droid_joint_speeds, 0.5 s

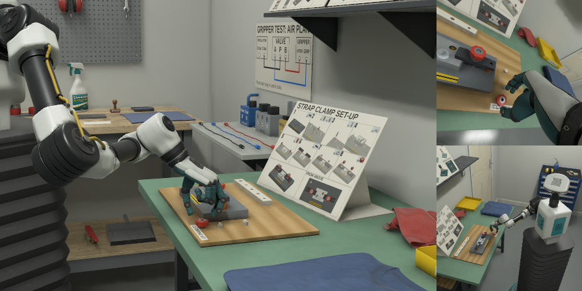R joints -30 44 124 0 -80 82, 296 -433 57, 0 0 -100, 58 -81 0, 41, tips 15 19 124, 24 75 125, 6 75 126, -10 41 66, -22 39 59. Torso joints 437. Base. Camera -741 -1287 481, 78 60 -19, 61 -79 0

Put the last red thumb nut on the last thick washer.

[0.00, 0.00, -0.01, 0.00, 0.01, 0.00, 0.57, 0.000, 0.000, 0.000, 0.000, 0.000, 0.000, 0.000, 0.000, 0.000, 0.000, 0.000, 0.000, 0.000, 0.000, 0.000, 0.000, 0.000, 0.000, 0.000]
